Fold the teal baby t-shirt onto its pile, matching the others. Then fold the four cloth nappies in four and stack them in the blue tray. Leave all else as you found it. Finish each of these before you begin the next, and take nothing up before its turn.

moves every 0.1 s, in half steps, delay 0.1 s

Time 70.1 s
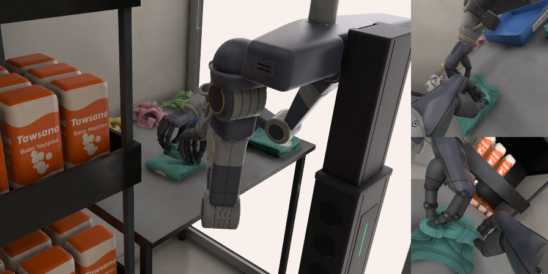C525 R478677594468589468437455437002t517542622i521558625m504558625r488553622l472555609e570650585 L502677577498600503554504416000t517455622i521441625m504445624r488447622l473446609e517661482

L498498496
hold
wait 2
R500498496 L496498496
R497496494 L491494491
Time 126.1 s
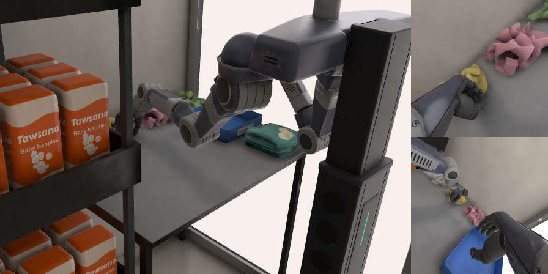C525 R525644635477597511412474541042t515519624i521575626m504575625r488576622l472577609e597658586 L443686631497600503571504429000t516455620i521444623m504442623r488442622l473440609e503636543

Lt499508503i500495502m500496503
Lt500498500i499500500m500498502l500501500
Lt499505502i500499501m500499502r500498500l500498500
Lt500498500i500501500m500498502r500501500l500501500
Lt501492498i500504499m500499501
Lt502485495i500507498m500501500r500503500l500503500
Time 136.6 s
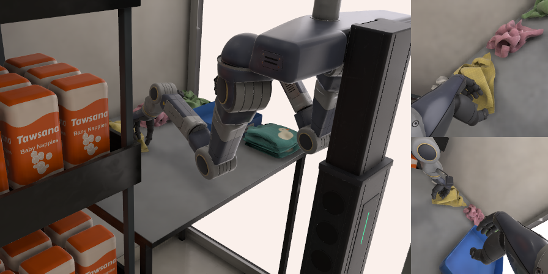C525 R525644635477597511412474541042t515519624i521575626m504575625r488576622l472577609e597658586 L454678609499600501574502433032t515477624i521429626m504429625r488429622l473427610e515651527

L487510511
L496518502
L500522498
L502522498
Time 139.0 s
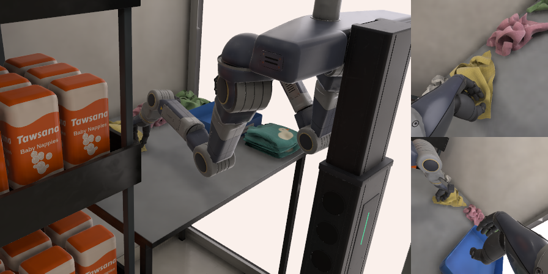C525 R525644635477597511412474541042t515519624i521575626m504575625r488576622l472577609e597658586 L451685612498600502575503434010t515462623i521438625m504436625r488440622l472438610e514650529

Lt501492498i500505499m500503499
Lt501489496i500506498m500504499
Li500506498r500501500l500501500
Lt501491496i500507498m500503499r500502500l500502500
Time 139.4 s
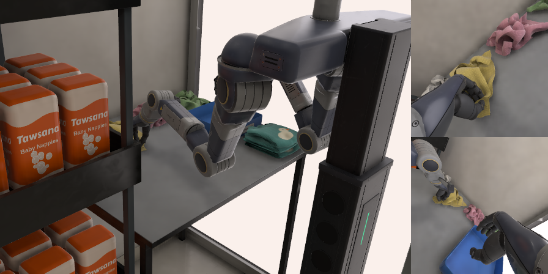C525 R525644635477597511412474541042t515519624i521575626m504575625r488576622l472577609e597658586 L451685612498600502575503434001t516456621i521441624m504439624r488441622l472439610e514650529

Lm500503499
hold
Lt501491497i499507498
Ll500501500
Lt501490496m500503499r500501500
Li500508497m500504499
hold
Ll500501500
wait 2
L501488488500500500500t501489496
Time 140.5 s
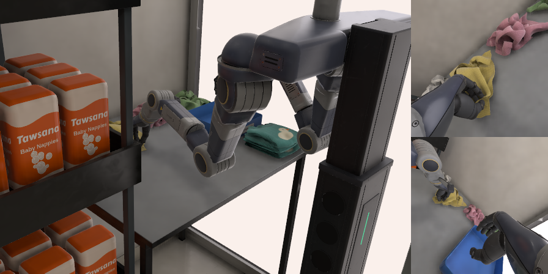C525 R525644635477597511412474541042t515519624i521575626m504575625r488576622l472577609e597658586 L451685612498600502575503434000t516456621i521442624m504441624r488444622l472442610e514650529

L498472482502500502500
L496462480r500501500
L498460478502500502500i499509497
L498460478504500504500
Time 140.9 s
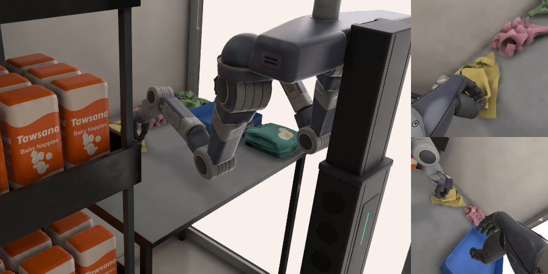C525 R525644635477597511412474541042t515519624i521575626m504575625r488576622l472577609e597658586 L451680609497600503575505434000t516456622i521441624m504441624r488444622l472443610e514651527

L498462480
L495466473502502502500m501504499
L489466465502504502500l500501500
L488468459502502502500
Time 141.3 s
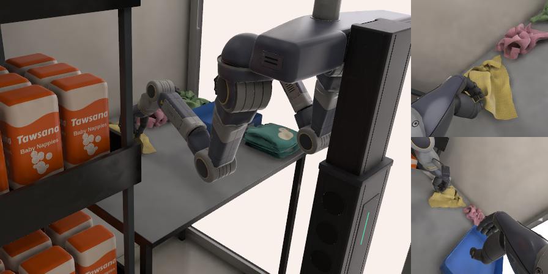C525 R525644635477597511412474541042t515519624i521575626m504575625r488576622l472577609e597658586 L450672604494600505575508434000t516456622i521441625m504441624r488445622l472443610e514652525

L490468459502502502500t501489495r500501500
L490470461502504502500i499510497
L490472463
L494482475
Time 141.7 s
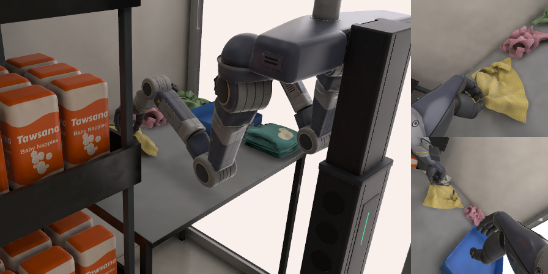C525 R525644635477597511412474541042t515519624i521575626m504575625r488576622l472577609e597658586 L447665595492599507573510432000t516456622i521441625m505442624r488446622l472443610e514654522

hold
L500498498500500500500
Lt502488495m500504499
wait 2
Lr500501500l500501500
Li500510496
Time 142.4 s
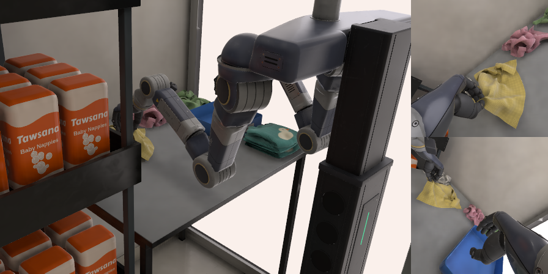C525 R525644635477597511412474541042t515519624i521575626m504575625r488576622l472577609e597658586 L447664593492599507573510432000t516456622i520442625m504442625r488446622l472444610e514654521

hold
Li500510497
hold
R498500496t500501500i500499500m500499500r500499500l500499500 L501500492
R487504493498504498500 L497508470t501487495i499510496m500504498
R473506489498506496500t500502500i500498500r500498500l500498500 L495516445500500498500
R467508487498506496500m500499500l500499500 L495518433498500498500
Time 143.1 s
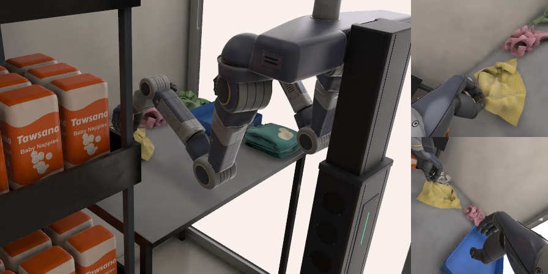C525 R524644635477597511413475542040t515519624i521574626m504574625r488575622l472577609e597658586 L447664591492599507573510432000t516456622i521442625m504442625r488447622l472444609e514655520

R467510485498508496500i500498500r500498500l500498500 L495518433498500498500i500511496
R469508487498508496500t500506499i500496499m500498499 L492518435498500498500
R469508489496508496500t500501500i500499500m500499500r500498500l500498500 L494520437496500498500
R469510489496508496500t500506499i500496499m500498500 L494526439496500498500
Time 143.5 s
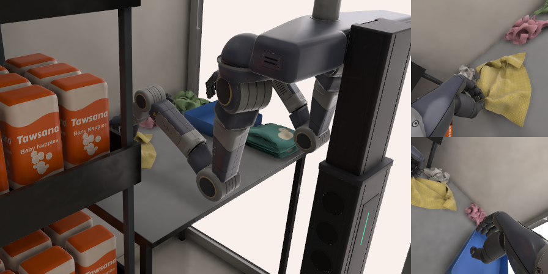C525 R517647632482598510414479547036t515521624i521572626m504573625r488573622l472575609e594657588 L445668577494600506573508432000t516456622i521442625m504442625r488447622l472444609e517658511

R469510487498508496500t500500501i500499500m500497500r500498500l500498500 L494530443498500498500
R469508487498508496500t500505499i500497499m500499499 L493532445498500498500
R469508489498508496500t500500501i500500501m500498500r500498500l500498500 L495532445498500498500
R469510489498506496500t500505499i500498500m500499500 L495534445498500498500
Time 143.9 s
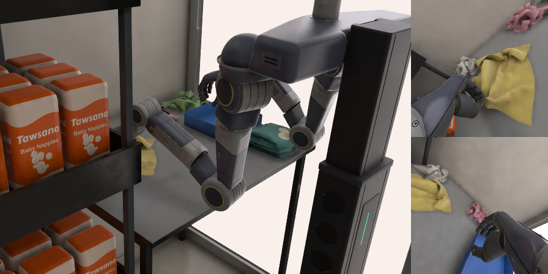C525 R510649630486599509417483553030t515525624i521569625m504570625r488571622l472573609e591656590 L444675564496600504573506432000t516456622i521442625m504442625r488447622l472444609e520660503

R469510489498506496500t500498501i500500501 L497530451498500498500
R473508491498508498500t500498500 L497518472t501493497i499508497m500503499r500499500l500499500
R474504495498508500500 Lt500504500i499501499m500499500r500494500l500495500
R476506498498506500500t500499500 Lt499511502i500498500m500497500r500492500l501494500
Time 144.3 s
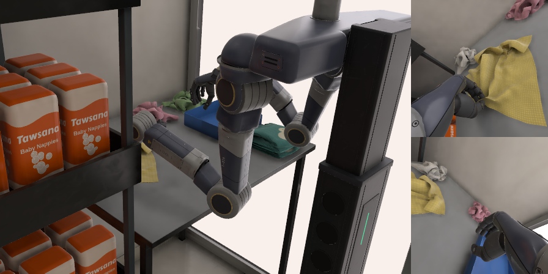C525 R503651628489599508419486558028t515526624i521569626m504570625r488570622l472572609e586655593 L443681555497600503573504432000t516456622i521442625m504442625r488446622l472444609e524661498

R476506498498506498500 L502498500t499513502i500495500m500495500r500492500l501493500
R476504496498506498500 Lt499512502i500493501m500494501r500494500l500493500
R476504496498506498500 L502498498t500507501r500495500l500494500
R476504496498506498500 Lt500505500i500495500m500495500r500495500l500494500
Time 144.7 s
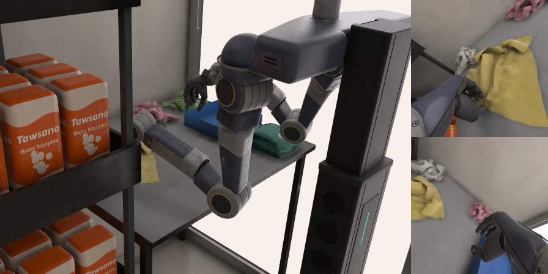C525 R497653627491599507422489562030t515525624i521569626m504570625r488570622l472572609e582653595 L443681555497600503573504432016t515468624i521438625m504438625r488437621l473436610e524661498

R478506498498506500500 L504492496r500496500
R476506498500506500500 L513466487
R476506498500506498500 L524442480500502500500t500502500i500498500m500498500r500498500l500498500
R476504496498506498500 L538432486502508502500r500499500
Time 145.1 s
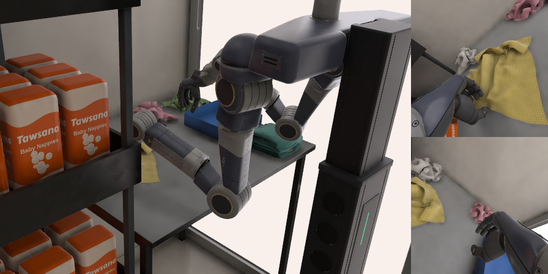C525 R492654627493600506425490565030t515525624i521569626m504570625r488570622l472572609e578651596 L444678553497600503573504432025t515473624i521433625m504433625r488432622l473431610e524661498

R478504496498508498500 L547430495502514502500t500502500r500499500l500498500
R476504498498508500500 L550432499502516502500i500499500m500499500r500499500
R478504498498506500500e485486511 L544438498502514502500
R488502499 L526462499502510500500
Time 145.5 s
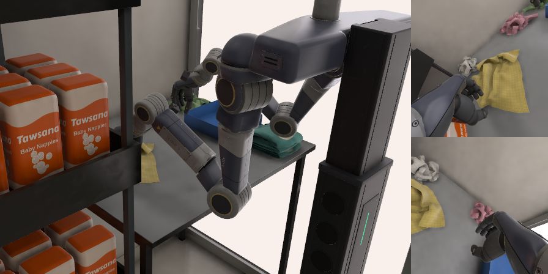C525 R486655626495600505429493570030t515525624i521569626m504570625r488570622l472572609e574649597 L453663552495600505567506426028t515475624i521432625m504432625r488431622l473429610e524661498

L510488499
hold
hold
hold
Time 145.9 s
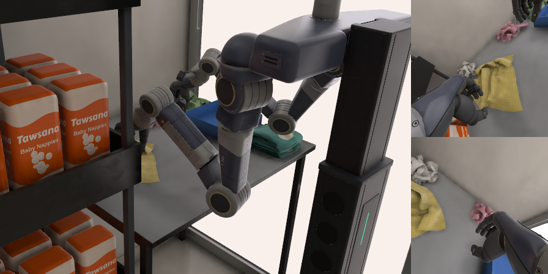C525 R484656626495600505429493570030t515525624i521569626m504570625r488570622l472572609e573647598 L456659552496600506564507423029t515475624i521431625m504431625r488431622l473428610e523660499

hold
R504498500 L502498500
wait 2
R500500498500498500500 L502500500
R492508495500486500500 L506506505500496500500
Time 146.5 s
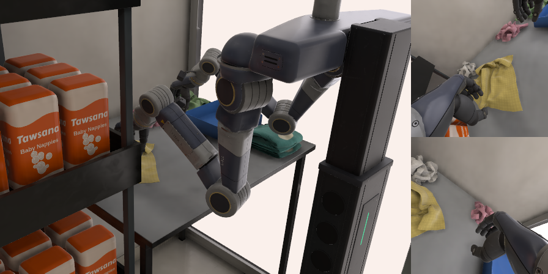C525 R485656626495600505429493570030t515525624i521569626m504570625r488570622l472572609e573647598 L456659552496600506564507423029t515475624i521431625m504431625r488431622l473428610e523660499

R483516490500474498500m500499500r500499500 L511514507500494500500
R479520488500468498500 L513518507500494500500
R477518488500466500500 L513518507498492500500t501500500
R477518488500466500500 L513516507498492500500
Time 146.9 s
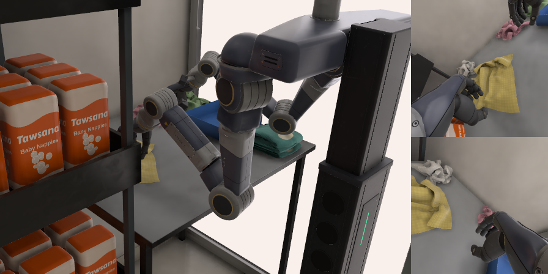C525 R481659624495600504417494555029t515525624i521569626m504569625r488569622l472572609e573647599 L458662553496600505567507426029t515475624i521431625m504431625r488431622l473428610e525661496

R479520490500468500500t500501500l500499500 L513516509500492500500
R479520490500468500500 L513518507500492498500
R479518488500468500500 L513518507500494498500
R477518488500468500500 L511518507500494500500
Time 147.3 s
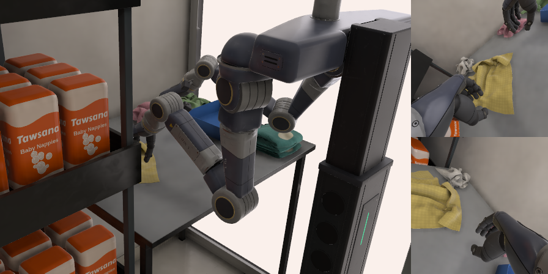C525 R475664622495600503406495533028t515526624i521569626m504569625r488569622l472571609e573646601 L461666555496600504571505430029t515475624i521431625m504431625r488431622l473428610e527661493

R477520488500468500500t500501500i500498500 L511516509500492500500r500501500l500501500
R477518488500466500500i500499499m500499500 L513516509498492500500t500495500i500502500m500501500
R479518490498466500500 L513518507498494500500t499500500i500499500m500499500
R479518490498468500500 L513518507500494500500t500495499i500503500m500502500
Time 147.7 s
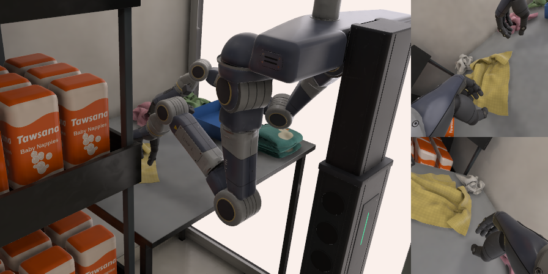C525 R470668619496600501400495508027t515526624i521567625m504568625r488569622l472571609e571644603 L463670558496600503575505434026t515473624i521432625m504431625r488431622l473429610e528661490

R479520488500468500500m500501500r500499500l501499500 L511516507500492500500t500502500i500500501m500501500
R477518488500468500500m500499500 L511516507498492500500i500501500m500501500
R477518488500468498500 L513518509500494498500
R477518488500468498500 L513518509500494498500
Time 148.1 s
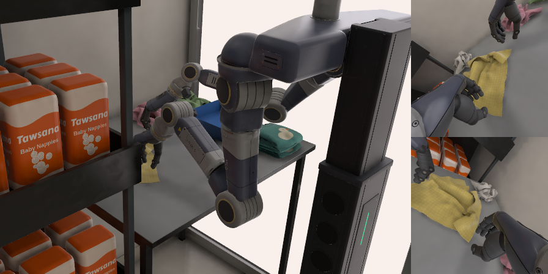C525 R465673617496600500401496483026t515526624i521568625m504568625r488568622l473570609e566640605 L465674560497600502579504438026t515474624i521433626m504432625r488431622l473429610e529661487

R479520488500468500500i500501501m500501501 L511516507500492500500
R479520488500466500500t500505499i500499500m499500500 L513516507500492500500
R479518490500468500500t500501500 L513518507498494500500
R487518493500482500500m500499500 L508520505498496500500
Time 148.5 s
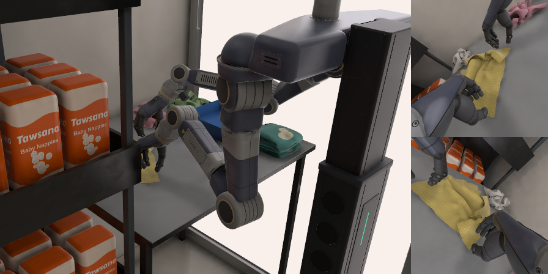C525 R460678614498600499409498459024t515529624i521568625m504567625r488568622l473570609e558633606 L468678561497600502582503443027t515474624i521433625m504432625r488431622l473429610e529660486

R498520496t500498500 L502520500
R504522498 L502522498
R504522498t500499500 L502522498
R502520498 L502520498
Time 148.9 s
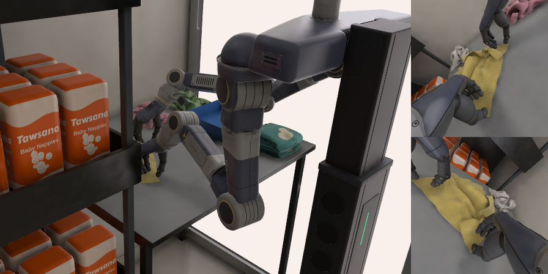C525 R459682614498600499411498455025t515527624i521567625m504567625r488568622l473570609e554631605 L468683562498600501583503444027t515474624i521433625m504432625r488431622l473429610e530660484

R502520500 L502520498
R502512500 L502512500
hold
Rt500503500m500499500r500494500l500494500 Lt500498500i500501500r500506500l500506500
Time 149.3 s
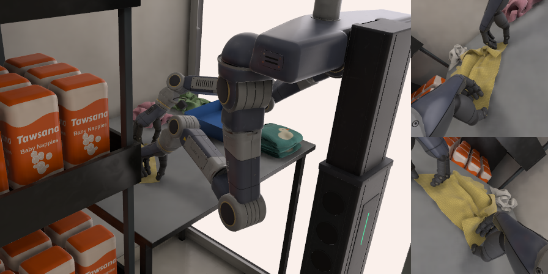C525 R459685614498600499411497455025t515527624i521567625m504567625r488568622l473570609e554631604 L469685562497600501583503444027t515474624i521433625m504432625r488431622l473429610e530660483

Rt501510498i500496499m500497499 Lt501491498i500505499m500502499
Rt501517495i500492498m500495498 Lt502483496i500509498m500505499
Rt502518494i500491498m500495498r500498500l500498500 Lt502482495i500509498
Rt501512496m500496499r500498500l500498500 Lt502487496i500507498m500505499r500502500l500502500
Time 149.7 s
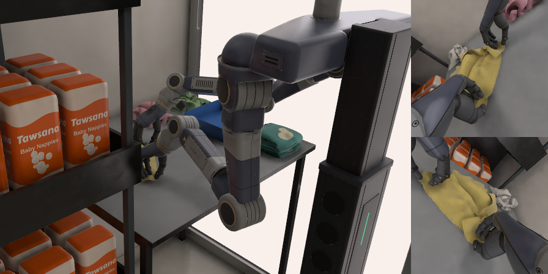C525 R459686614498600499411498455008t516539621i521561624m504563624r488562622l473564609e554631604 L468686562498600501583503444011t516463621i521439624m504436624r488437622l472435610e530660483

Ri500496499m500497500 Li500505499m500504499r500503500l500503500
Rr500498500l500498500 Lt500498500m500503500r500504500l500504500
Rt500500501m500498501r500497500l500498500 Lt500501501i500502500
Rt500501500i500497500m500498500l500498500 Lt500499500i499503499r500502500l500503500
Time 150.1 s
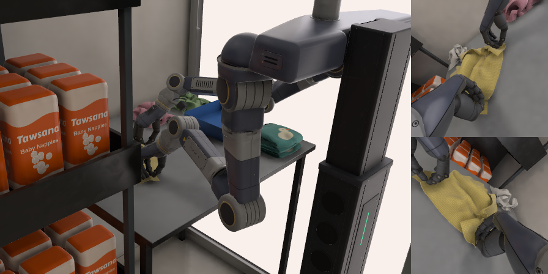C525 R459686614498600499411498455000t517546619i521558623m504559623r488560622l473562609e554631604 L468686562497600502583503444000t516456620i521443623m504440623r488441622l472439610e530660483

Rt500503500i500496500m500498500r500498500l500498500 Lt500498500i499503500m500502500r500502500
Rt500504499i500495499m500498500r500498500l500497500 Lt500496499
Rt500505499i500495499m500497500r500498500 Lt501494498i500504499m500503500r500502500l500501500
Rt500505498i500494498r500497500l500498500 Lt501492497i500506498m500503499r500502500l500502500
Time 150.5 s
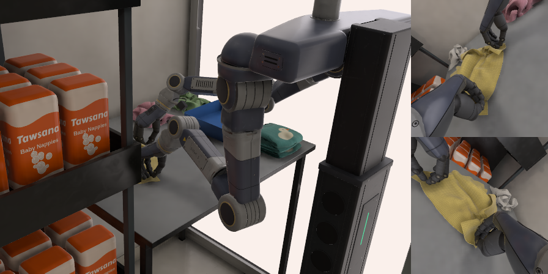C525 R459686614498600499411498455000t516546620i521557624m504557624r488557622l472559609e554631604 L468686562497600502583503444000t516456620i520444624m504442624r488443622l472441610e530660483

Rt501506498m500497499l500498500 Lm500503499r500502500
Rt501507497i499493498m500497499r500498500l500498500 Lt501494498r500502500l500502500
hold
Rl500499500 Lt501494498i500506498m500501500
Rm500497499r500499500l500499500 Lr500501500l500501500
Rt501508497 Lt501494498i500507498m500501500
Lt501493498m500501500r500501500l500501500
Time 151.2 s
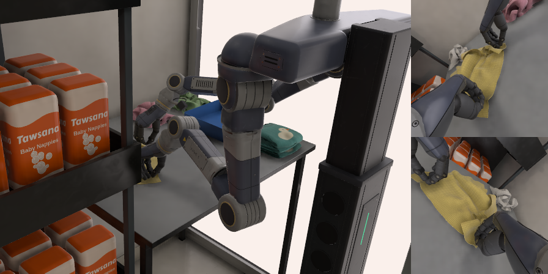C525 R459686614498600499411498455000t516547620i520556624m504555624r488553622l472555609e554631604 L468686562497600502583503444000t516454620i521445624m504445623r488446622l472444610e530660483

Ri500493497 Lm500502500
Rr500499500l500499500 L502504498i499507498r500501500l500501500
Rm501497499 Lt501492497i499508498m500502500r500501500l500502500
Lr500502500
Lt502491496i499508497m500502499
Li499509497l501501500
Lm500502499r500501500
R504498500 L500502496
R512482503500510504500 L497486494500502500500m500502500
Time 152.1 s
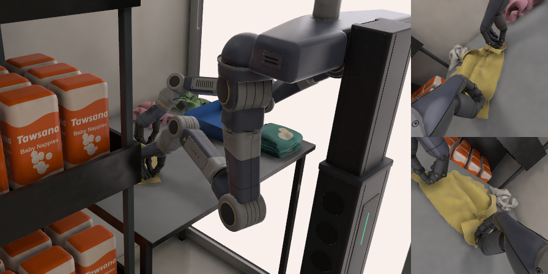C525 R459686614498600499411498455000t516547620i521556624m504555624r488552622l472554609e554631604 L468686562497600502583503444000t515454621i520446625m504447623r488449622l473447610e530660483

R520462506497522506500 L493466493504504504500t502490496
R526452505497526506500 L491452493505504507500l500501500
R528450505497526508500e543528508 L493452491503504506500m500502499r500501500
R527452507497526508500 L493452493503504506500t500504503i501504500m500502501r500504500l500504500
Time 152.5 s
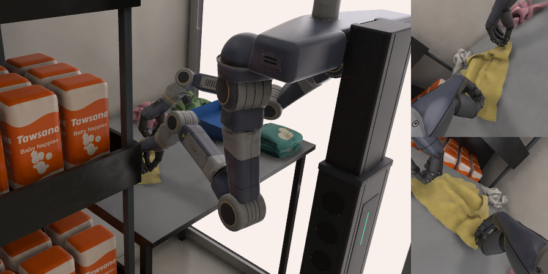C525 R463678615494600498405493469000t516547620i521556624m505554624r488552622l472554609e562637605 L466678561494600504581507442000t515453621i520446625m504447624r488449622l473447610e530660483

R523456506497524506500 L490456495504504504500r500499500l500501500
R514472503500514502500 L494474495t500503503m500502501r500499500l500499499
Ri499492498 L498490498t501498500i499504499m500501500
R502500500500500500500 Li499504499l500498500
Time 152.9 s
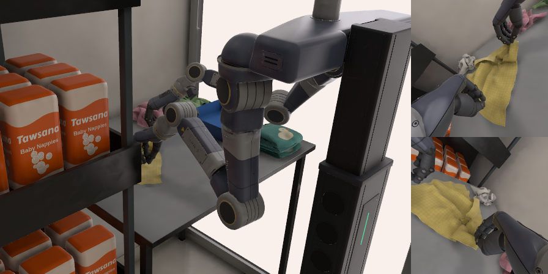C525 R466671616490599498402490483000t516547620i521556624m505554624r488552622l472554609e569641605 L465671560492599506579510440000t515458624i522447626m504449625r488450622l473449609e530661485

Rt501508497 Li499504499m500501500
Rm500496499r500499500
Ri500492497l500499500 Lt501497499
Rt501509497i500491497 Lt501498499i500503499r500499500l500499500
Rt501509496r500499500 L504504500t500499500i500502499m500500499
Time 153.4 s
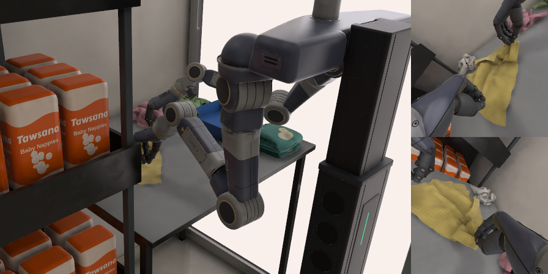C525 R466671617490599498402490483000t516547621i521556625m504554624r488552622l472554609e569642605 L465671560492599506579510440000t515457624i521448626m504449625r488450622l473447609e530661486

Rm500496498l500499500 L506508501500498500500t500507500i500494499m500492500r500492500l500495500
Rt501510496i499490496 L506508501498498498500t500506500m500494500r500494500l500494500
L506508501498498498500t500508500i500492500m500491500r500491500l500494500
L506508501t500504500i500496500m500496500r500496500l500495500
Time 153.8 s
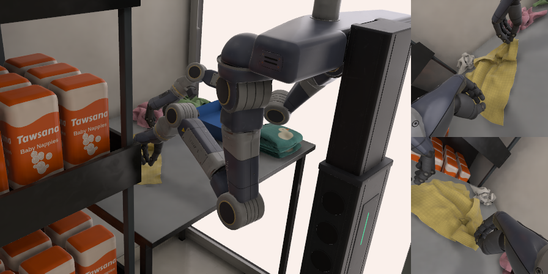C525 R466671617490599498402490483000t515548621i521556625m504553624r488551622l472553609e569642605 L465673560493600505580509441005t515463624i521443625m504443625r488443622l473442609e530661485

Rr500499500 L506508499500498500500t500507500i500494500m500493500r500492500l500492500
Rl500499500 L506506499t501503500i500498500m500498500r500497500l500496500
L506508501500498500500t500507500i500493500m500493500r500493500l500493500
L506508501t500502500i500498500m500498500r500499500l500498500
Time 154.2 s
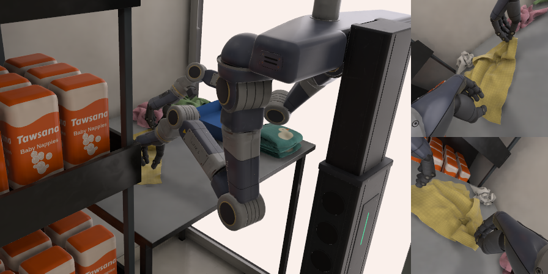C525 R466671617490599498402490483000t515548621i521556625m504553624r488550622l472552609e569642605 L466675560493600505581508442016t515469624i521437625m504437625r488436622l473435609e530660484

L506508501498498498500t500507500i500493500m500493500r500494500l500493500
Rm500496499 L506508501t500502500i500498500m500498500r500499500l500499500
L506508501t500507500i500494500m500494500r500493500l500493500
L506508499500498500500t500501500i500499500m500499500r500498500l500499500
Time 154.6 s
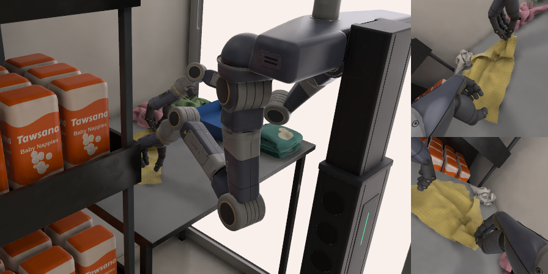C525 R466671617490599498402490483000t515548621i521556625m504552624r488550622l472552609e569642605 L467677561494600504582507443027t515474624i521432625m504432625r488432622l472430609e530660484

L506506499t500507500i500494500m500494500r500493500l500493500
Rt502510495 L506506501500498498500i500495500
L504512500
L502518500
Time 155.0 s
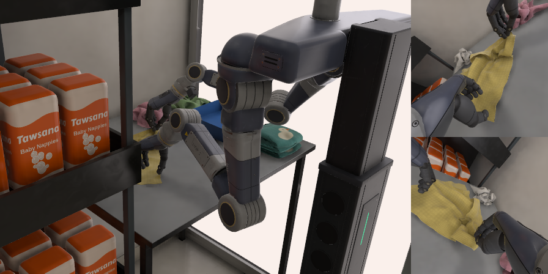C525 R466671617490599498402490483000t515548621i521556625m504551624r488550622l472552609e569642605 L468679561495600504583506444040t515480624i521426625m504426625r487425622l472423609e530660483

L502522498
Rt502510496 L502520498
L502520498
L500522498
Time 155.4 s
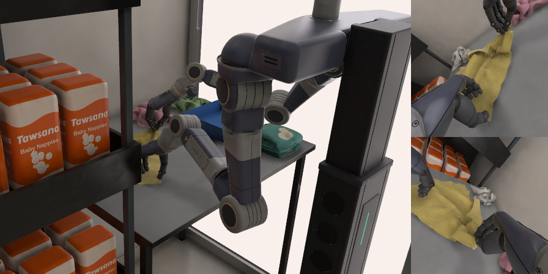C525 R466671617490599498402490483000t515548621i521556625m504551624r488550622l472552609e569642605 L468683561495600504583506444041t515481624i521425625m504425625r487424622l472422609e531660481

Rr500499500 L500516500
Ri499489496 L502508498498500500500t501499500m500501500r500501500
Lt501497500i500501500r500506500l500506500
Lt501491499i500504499m500502499
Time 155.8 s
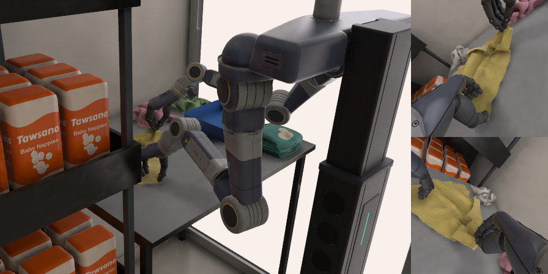C525 R467671617490599498402490483000t515548621i520556625m504551624r488549622l472552609e569641605 L468685561495600503583506444041t514481624i521425625m504426625r487425622l472423609e531660480

Ri500489496 Lt501497500i500501500m500501500
Rl501499500 Lt501490499i500505500m500503500r500502500
Lt502488498i500506499m500504499r500502500l500501500
Lt502484497i500509499m500505499r500502500l500502500
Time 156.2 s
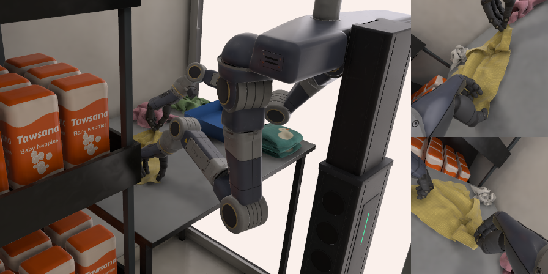C525 R466671617490599498402490483000t515548621i521555625m504551624r488549622l472551609e569641605 L468685561495600503583506444031t515474623i521429625m504428625r488430622l472428609e531660480

L502506498t502487497i500508498m500506499r500503500l500504500
Lt499513503i500496501m500498501r500497500l500497500
Lt499520505i500493502l500496500
Lt499519504i500491502m500495502
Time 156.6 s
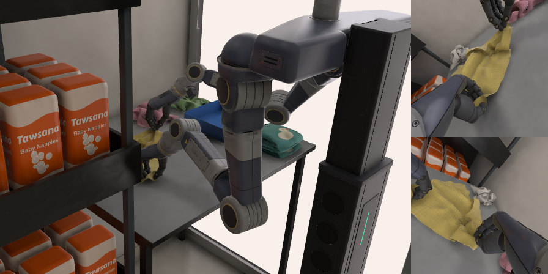C525 R466671617490599498402490483000t515548621i521555625m504551624r488549622l473551609e569641605 L468686561495600504583506444018t516465622i521433624m504432624r488431622l472429610e531660480

Lt499512503i500499501m500499501r500501500l500501500
Lt500506501i500502500m500502500
L503508494t500504501i500502500m500502500r500501500l500501500
Lt500499500i500502499r500505500l500506500
